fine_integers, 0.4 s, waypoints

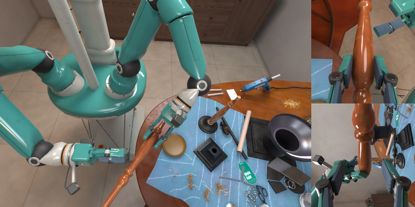R 468 224 1031, -2 100 -7, 0 -7 -100, 58. L 408 319 1028, 57 -58 -59, -49 -81 32, 33. Camera 595 310 1552, -53 3 -85, -3 100 5
46777,22391,103096,-16427,-205,180,5801,40785,31860,102840,23717,-4692,10241,3251

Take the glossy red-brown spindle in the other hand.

46735,22504,103091,-16435,-182,189,5799,41000,31784,103123,23615,-4646,10301,0
